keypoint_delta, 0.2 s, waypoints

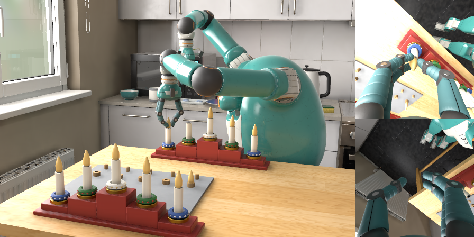R 38 218 1851, 1 100 1, 55 0 -84, 34, tips 0 -26 146, 12 24 146, -12 25 147. L -29 338 1578, -1 100 0, 95 1 30, 7, tips 0 13 146, 12 -10 146, -12 -12 147. Base. Camera 467, 0 20 98, 100 -1 0

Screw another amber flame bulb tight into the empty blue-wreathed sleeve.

R500500500t500501500i500500500m500500500 L500500498495500493506500511t500488495i500507497m500510496 B500500500
